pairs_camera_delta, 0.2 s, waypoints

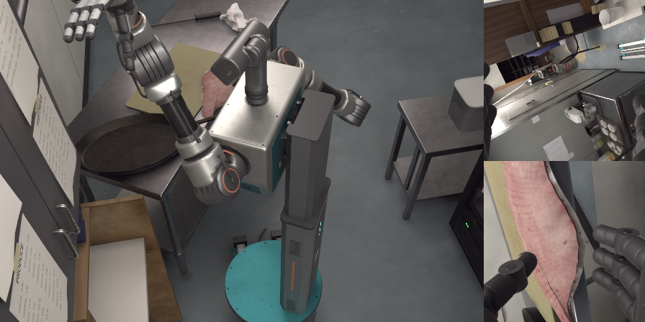R -10 -304 2245, -67 4 74, 51 75 42, 52, tips 0 -35 145, 23 34 146, 0 34 147, -23 34 146. L -247 -206 946, -4 98 -18, 38 18 91, 126, tips 0 76 145, 23 -74 147, 0 -74 147, -23 -74 147. Base. Camera 2362, -5 -65 -76

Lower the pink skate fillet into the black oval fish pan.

R: position x=+4 y=+11 z=+10 rotation rx=+0.8 ry=-1.2 rz=+1.0 grip=+2 thumb thumb_x=+0 thumb_y=-1 thumb_z=+0 index index_x=+0 index_y=+1 index_z=+0 middle middle_x=+0 middle_y=+1 middle_z=+0 ring ring_x=+0 ring_y=+1 ring_z=+0 | L: position x=+0 y=-1 z=+1 rotation rx=-0.1 ry=+0.0 rz=+0.0 | base forward=+0 left=+0 turn_left=+0.0
